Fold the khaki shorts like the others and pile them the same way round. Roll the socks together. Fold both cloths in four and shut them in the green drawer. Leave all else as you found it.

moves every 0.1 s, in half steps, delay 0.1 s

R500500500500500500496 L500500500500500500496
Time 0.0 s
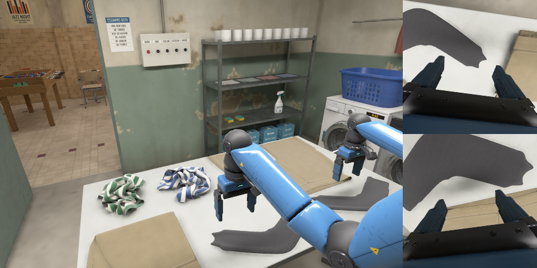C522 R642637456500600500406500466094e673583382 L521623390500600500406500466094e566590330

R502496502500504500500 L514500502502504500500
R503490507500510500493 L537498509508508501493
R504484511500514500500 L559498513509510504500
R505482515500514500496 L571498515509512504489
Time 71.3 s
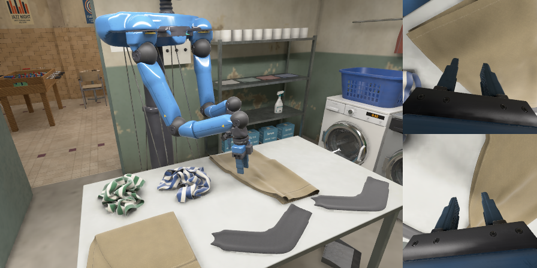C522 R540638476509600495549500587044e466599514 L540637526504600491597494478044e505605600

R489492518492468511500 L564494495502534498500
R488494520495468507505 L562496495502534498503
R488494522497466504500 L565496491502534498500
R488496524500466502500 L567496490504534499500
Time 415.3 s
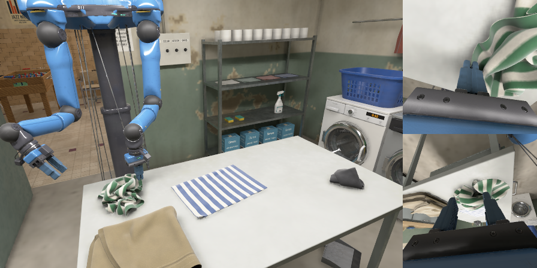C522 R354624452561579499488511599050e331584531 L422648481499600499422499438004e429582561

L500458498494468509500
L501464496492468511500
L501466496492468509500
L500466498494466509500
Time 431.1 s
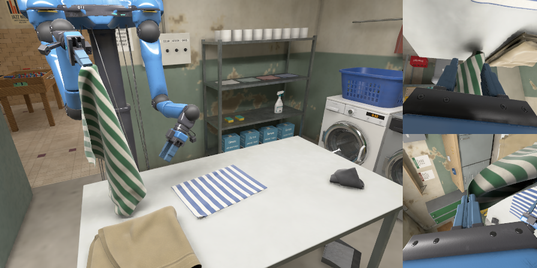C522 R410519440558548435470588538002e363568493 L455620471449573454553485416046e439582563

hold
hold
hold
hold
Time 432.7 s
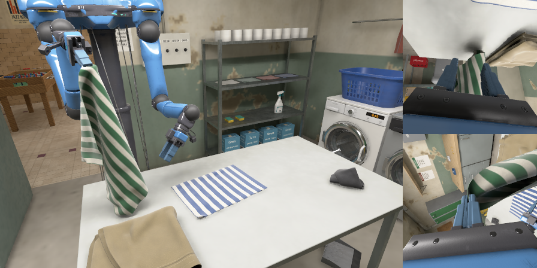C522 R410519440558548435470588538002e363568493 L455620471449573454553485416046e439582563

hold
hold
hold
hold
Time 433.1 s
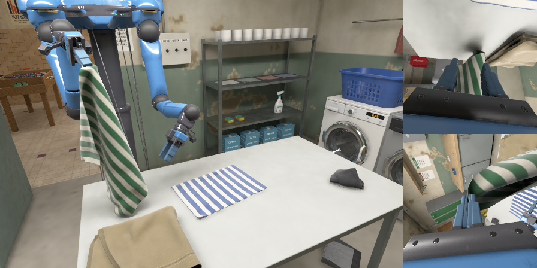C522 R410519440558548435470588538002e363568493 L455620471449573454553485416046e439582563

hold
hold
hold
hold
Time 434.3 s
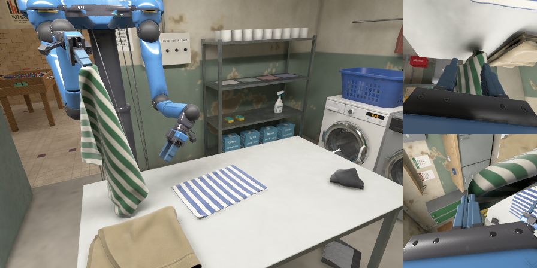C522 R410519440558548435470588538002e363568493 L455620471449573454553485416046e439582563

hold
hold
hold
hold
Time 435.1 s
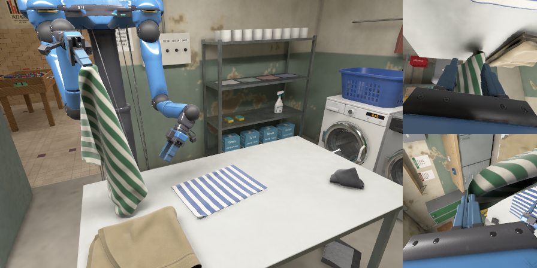C522 R410519440558548435470588538002e363568493 L455620471449573454553485416046e439582563

hold
hold
hold
R503498496509498494500 L500500502497500504500
R505496493517496485500 L500500502497500508500
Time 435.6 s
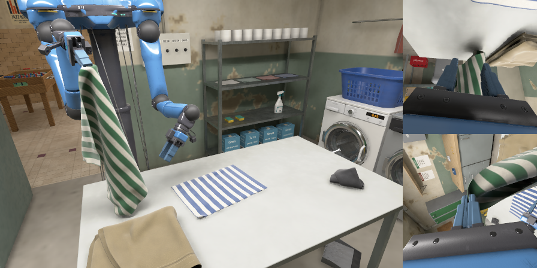C522 R410519440558548435470588538002e363568493 L455620471449573454553485416046e439582563

R506494491519496483500 L500500502496498509500
R506494489519498483500 L500498502496498509500
R508494487519498483500 L497500504496498509500
R508494487519496483500 L497500504496498511500
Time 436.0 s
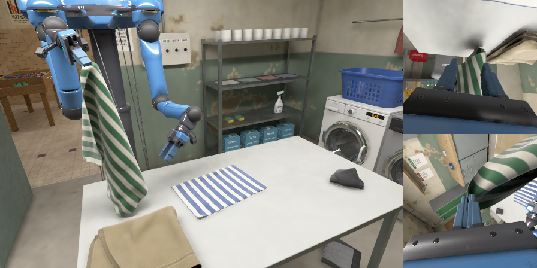C522 R411518438566549443479585549002e361566489 L455620471444568452555486417046e440582564

R508494489519496483500 L499500504496500511500
R506494491519496483500 L500500502496500509500
R505492493519498485500 L500498502496498509500
R505494497521498485500 L500498502496498509500
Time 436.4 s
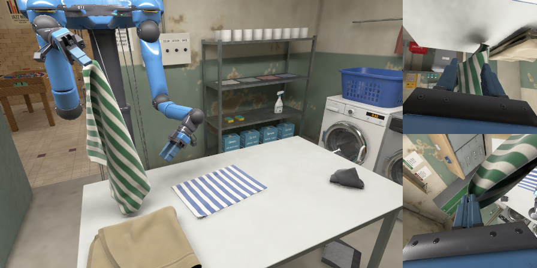C522 R413517435573548452488578561002e358564484 L454620472439562450556488418046e440582564

R502496498523496486500 L499500504496498509500
R500494500523496488500 L499500504496498509500
R500494500522496490500 L498500502496500509500
R500494500522494490500 L498498502496500509500
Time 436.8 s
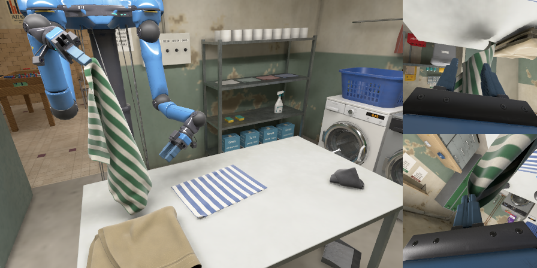C522 R414516434579548462494568573002e356563481 L454620473436555447558490419046e440582565

R500494500522496490500 L500500502496498509500
R500494500523496488500 L500500502496498509500
R498494502523496488500 L500498502496498509500
R497494504522496490500 L499500504497498508500
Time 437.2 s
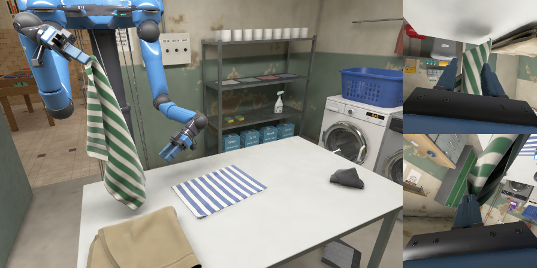C522 R414514434584546473497554584002e353561478 L454620473432549445560492420046e441582565

R498496502524496490500 L497500504496500509500
R497496504524496492500 L497500504496500509500
R495496505523496494500 L500498502496498509500
R493496507525496494500 L500500502496498509500
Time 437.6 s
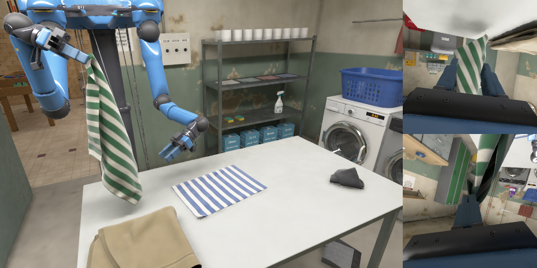C522 R413513435588544484498539592002e351560476 L454620473430542443561494421046e441582565

R492496509525496494500 L499500504496498509500
R492496511525498496500 L497500504496498511500
R492498511525498496500 L497500504496500511500
R492498511525496494500 L500498502496500509500
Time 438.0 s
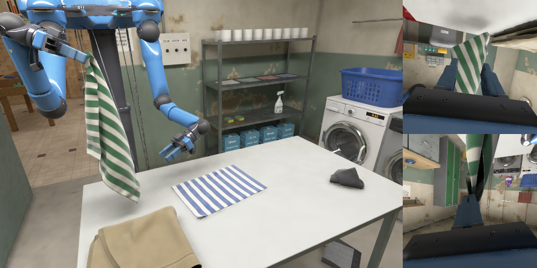C522 R412513437590543494497520598002e349559474 L453620474427535441562497422046e442582565

R494496509525496494500 L500498502496498509500
R495496507523496496500 L500500502496498509500
R497498504513498498500 L500500502
R500500502504500499500
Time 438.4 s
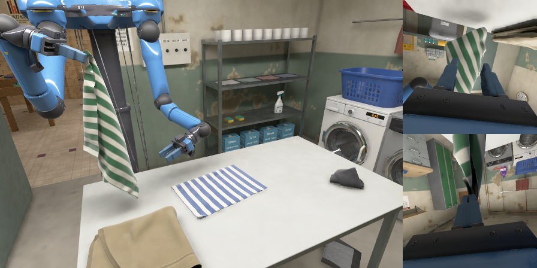C522 R410512439592539504495502600002e347559473 L453620474425528439563499422046e443582564

hold
hold
hold
hold
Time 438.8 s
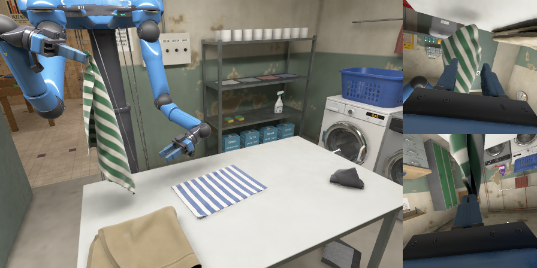C522 R410512439592539505494500600002e347559474 L453620474425527439563500422046e443582564

L498500500
hold
hold
hold
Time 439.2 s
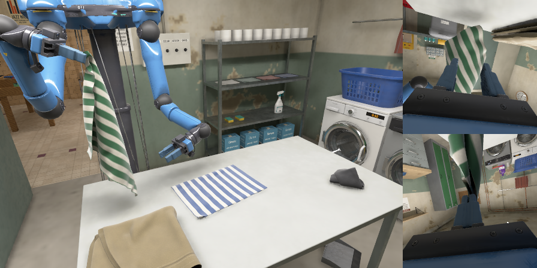C522 R410512439592539505495500600002e347559474 L453620474425527439563500422046e443582564

hold
hold
hold
hold
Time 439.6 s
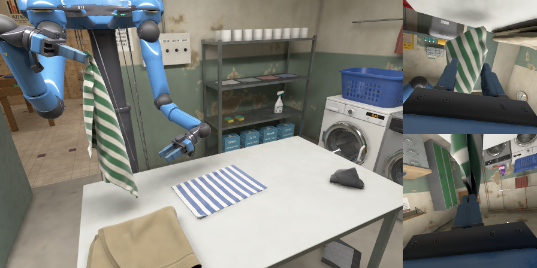C522 R410512439592539505495500600002e347559474 L453620474425527439563500422046e443582564

hold
hold
hold
hold
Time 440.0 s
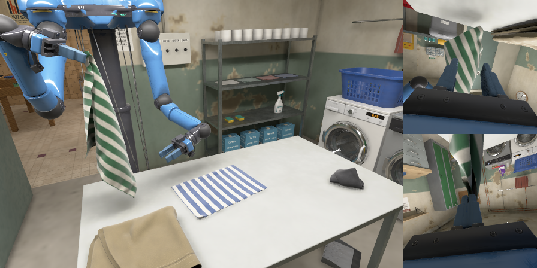C522 R410512439592539505495500600002e347559474 L453620474425527439563500422046e443582564

hold
hold
hold
hold
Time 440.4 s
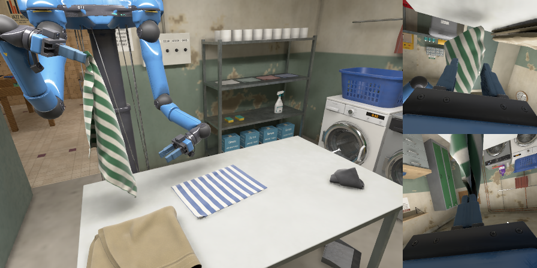C522 R410512439592539505495500600002e347559474 L453620474425527439563500422046e443582564

hold
hold
hold
hold
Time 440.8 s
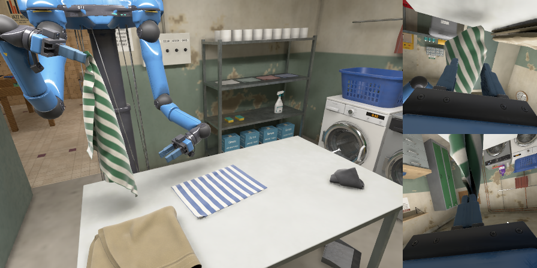C522 R410512439592539505495500600002e347559474 L453620474425527439563500422046e443582564

hold
hold
hold
hold
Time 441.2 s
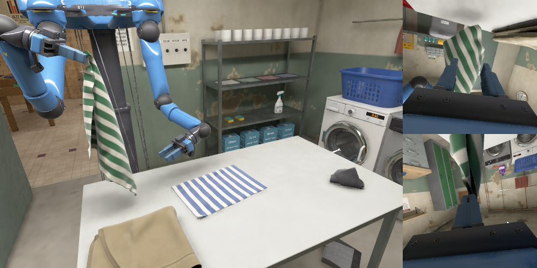C522 R410512439592539505495500600002e347559474 L453620474425527439563500422046e443582564

hold
hold
hold
hold
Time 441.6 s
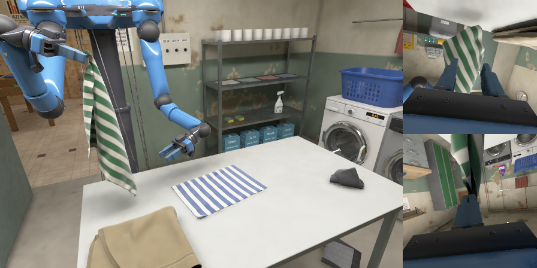C522 R410512439592539505495500600002e347559474 L453620474425527439563500422046e443582564

hold
hold
hold
hold
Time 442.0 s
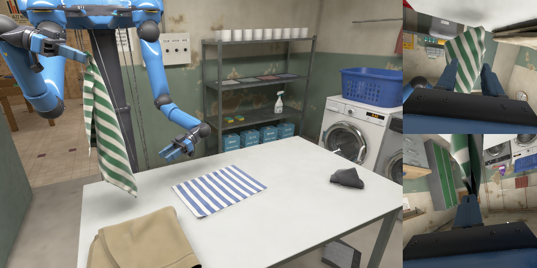C522 R410512439592539505495500600002e347559474 L453620474425527439563500422046e443582564

hold
hold
hold
hold
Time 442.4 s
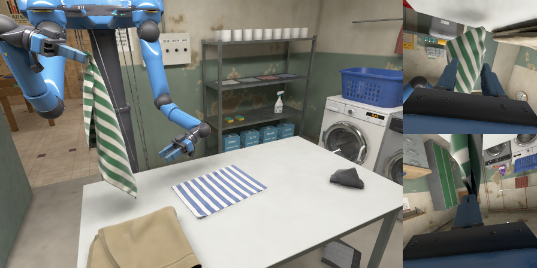C522 R410512439592539505495500600002e347559474 L453620474425527439563500422046e443582564

hold
hold
hold
hold
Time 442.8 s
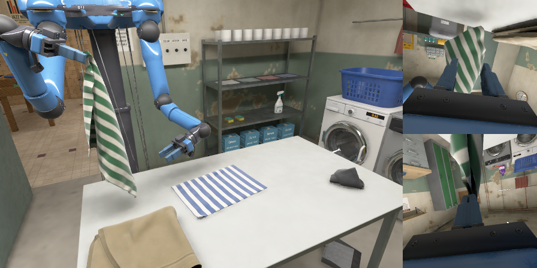C522 R410512439592539505495500600002e347559474 L453620474425527439563500422046e443582564

hold
hold
hold
hold
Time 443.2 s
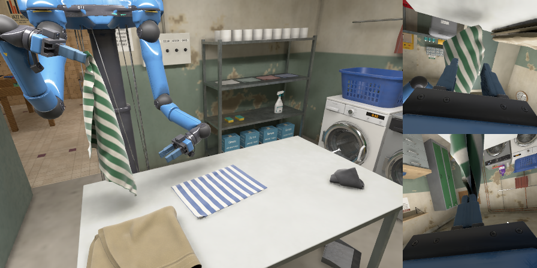C522 R410512439592539505495500600002e347559474 L453620474425527439563500422046e443582564

hold
hold
R500498502512506500500 L500496502500502502500
R498498502526510503500 L502492502
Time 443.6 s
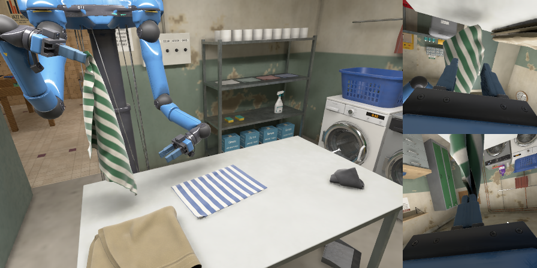C522 R410512439592539505495499600002e347559474 L453620474425527439563500422046e443582564

R498498502530512501500 L504492501500502502500
R498498502530512501500 L504490499
R498500502530512501500 L504490499498502502500
R498498502528512501500 L504488501498502502500
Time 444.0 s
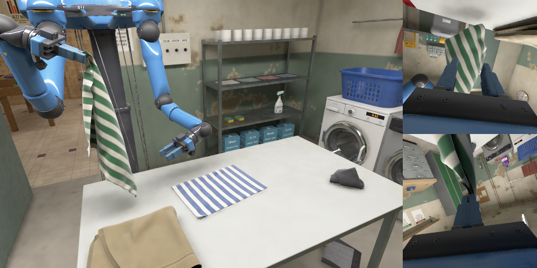C522 R410512439592539505505476597002e346559473 L454618474424526440562500421046e443582564

R497498504528512501500 L506488501498502502500
R495498503530512503500 L506486499498502502500
R496498501530512503500 L506486499500502502500
R498498502528512501500 L506486501500502502500
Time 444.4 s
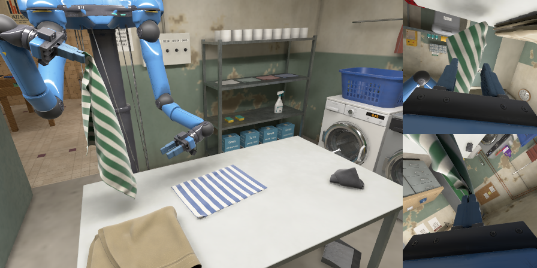C522 R409512439592539505514455588002e346559473 L455615474423524441561500420046e445581563

R497498504528514501500 L506486501500502502500
R495498503530514501500 L506486499498502502500
R495498503530512501500 L506486499498502502500
R498498502530512501500 L508484501500502502500
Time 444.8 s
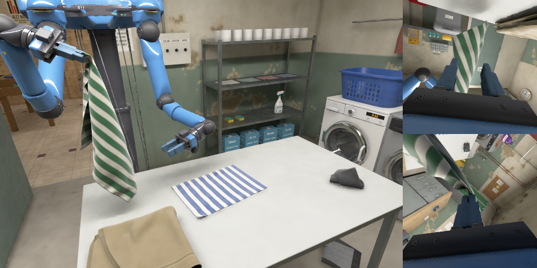C522 R408512440592539505523436574002e346559473 L457612474421522442559500419046e446581562

R498498502528512501500 L508484501498502502500
R497498504528512501500 L506486499498502502500
R495498503530512501500 L506486499500502502500
R496498501530512501500 L506486501500502502500
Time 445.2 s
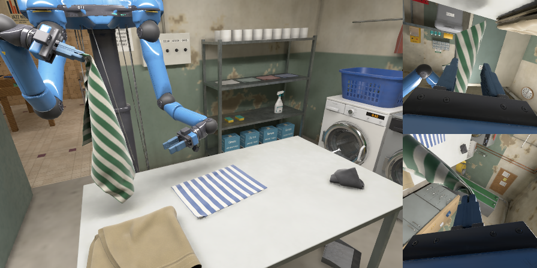C522 R408511440592539505530422555002e345560473 L458609474420521443558500419046e447581561

R498498502528512501500 L506486501498502502500
R497498504528512501500 L506486499498502502500
R497500504530512503500 L506486499500502502500
R498500502530512503500 L506488501499502504500
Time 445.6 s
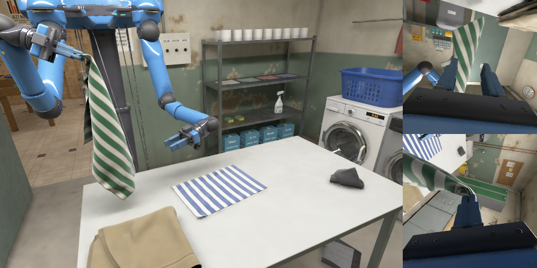C522 R407511441592539505535412533002e345560473 L460606474419519444557500418046e449580560

R498498502530512501500 L504490501497502504500
R498498502528514501500 L504490501498502502500
R498498502528514501500 L504490501
R498498502530512501500 L504492501500502502500
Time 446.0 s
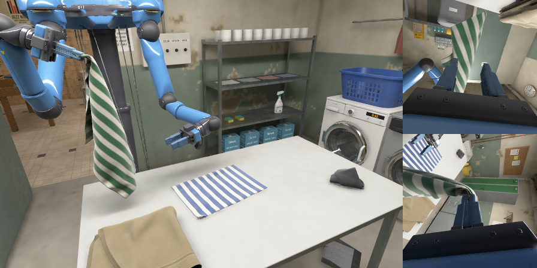C522 R407511441592539505539408508002e345560473 L461604474418517445556500417046e450580559

R498498502530512501500 L502492500
R500498502526512501500 L502494500498502502500
R500500502516506501500
R500500500
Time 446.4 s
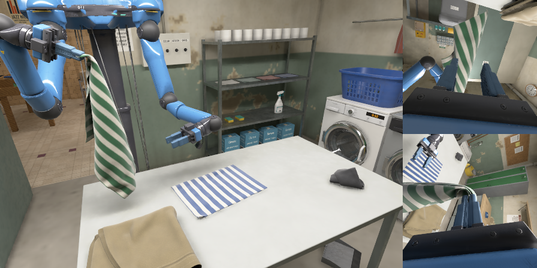C522 R406511441592539505539409486002e345560473 L461602474417515446554500416046e451579558

hold
hold
hold
L500498500
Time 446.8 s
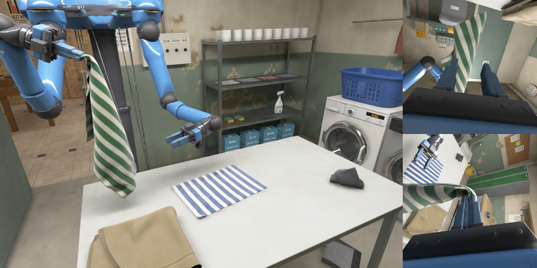C522 R406511441592539505539409485002e345560473 L461602474417515446554500416046e451579558

hold
hold
hold
hold
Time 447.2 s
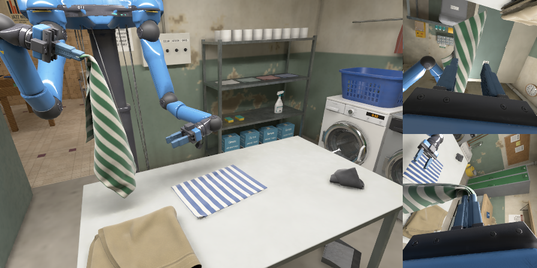C522 R406511441592539505539409485002e345560473 L461602474417515446554500416046e451579558

hold
hold
hold
R502498498509510497500 L498500502500498500500
R505498497518520493500 L496498501500496500500
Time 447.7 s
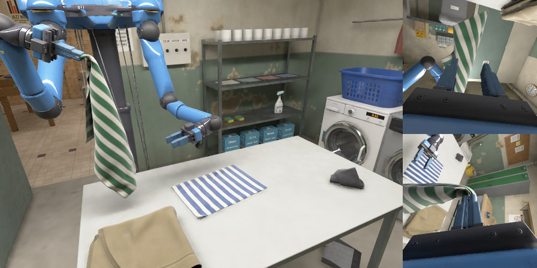C522 R407511441592539505539409484002e345560473 L461602474417515446555500416046e451579558

R505498495519522493500 L494498501500494500500
R505498495519520493500 L491498503500494500500
R505498495520520491500 L491498503500494500500
R505500493520522491500 L491496503500494500500
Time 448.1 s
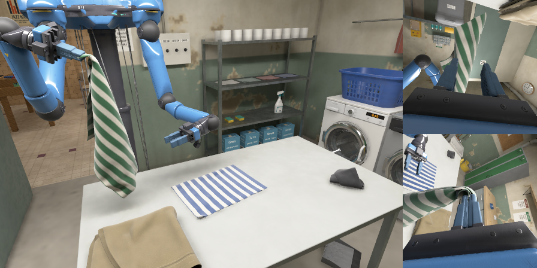C522 R408511440594534495530411465002e345562476 L460602474420515442558500419046e449580560

R508500491519522493500 L491496503502494500500
R508498491519522493500 L491498503502494500500
R508498491519522493500 L491498503500494498500
R507500493519520493500 L489496504500494500500
